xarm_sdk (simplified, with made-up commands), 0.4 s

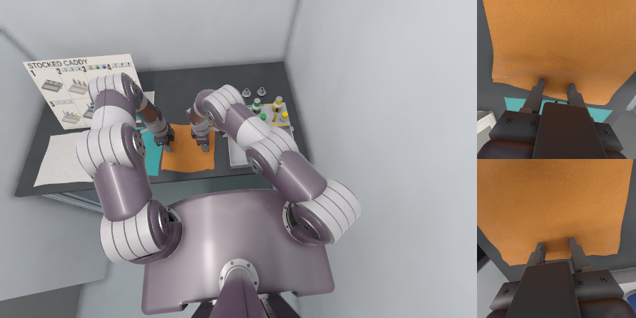R 466 100 16, -1 0 -100, 100 -5 -1, 49. L 481 267 15, 0 0 -100, -100 6 0, 47. Base. Head -6 66. Camera 3 -4 861, 40 -4 -91, -10 -100 0
right.set_servo_cartesian([465.5, 99.7, 15.8, -179.4, -0.1, 86.9])
right.set_gripper_position(444)
left.set_servo_cartesian([480.5, 266.7, 14.8, -179.9, -0.2, -93.2])
left.set_gripper_position(426)
base.move(0.0, 0.0, 0.0)
head.move(-5.7, 65.9)

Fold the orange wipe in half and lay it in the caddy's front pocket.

right.set_servo_cartesian([465.4, 99.7, 13.8, -179.4, -0.1, 86.9])
left.set_servo_cartesian([480.5, 267.6, 13.7, -179.9, -0.2, -93.2])
left.set_gripper_position(453)
base.move(-0.1, -0.1, 0.0)
